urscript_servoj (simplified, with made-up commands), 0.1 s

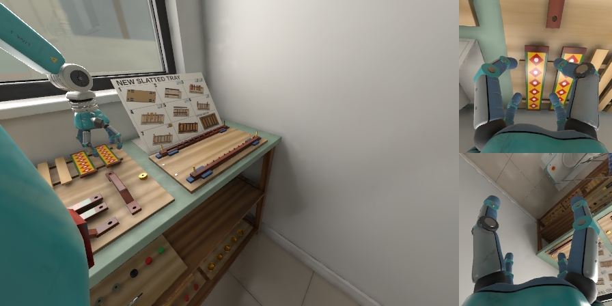R joints 92 30 -51 85 94 -113 -14, 444 -61 394, 0 0 -100, 0 100 0, 126, tips 0 -73 123, 72 0 123, 0 72 123, -72 0 123. L joints 6 108 -63 91 -60 38 -156, 196 686 71, -1 0 -100, -67 -75 1, 77, tips 0 45 123, 45 0 123, 0 -45 123, -45 0 123. Torso joints 535. Base. Head 42 32. Camera 143 60 331, 63 57 -53, 67 -74 0
right: servoj([1.6132, 0.5192, -0.8929, 1.4864, 1.6429, -1.9676, -0.2479])
right: rq_move(0)
right: set_thumb([0.000, -0.073, 0.123])
right: set_index([0.072, 0.000, 0.123])
right: set_middle([0.000, 0.072, 0.123])
right: set_ring([-0.072, 0.000, 0.123])
left: servoj([0.1131, 1.8839, -1.0975, 1.5798, -1.0521, 0.6564, -2.7230])
left: rq_move(99)
left: set_thumb([0.000, 0.045, 0.123])
left: set_index([0.045, 0.000, 0.123])
left: set_middle([0.000, -0.045, 0.123])
left: set_ring([-0.045, 0.000, 0.123])
set_torso([0.535])
set_base([0.000, 0.000, 0.0000])
set_head([0.7307, 0.5564])

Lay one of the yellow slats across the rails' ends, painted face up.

left: servoj([0.1059, 1.8477, -1.1014, 1.5375, -1.0504, 0.6525, -2.7999])
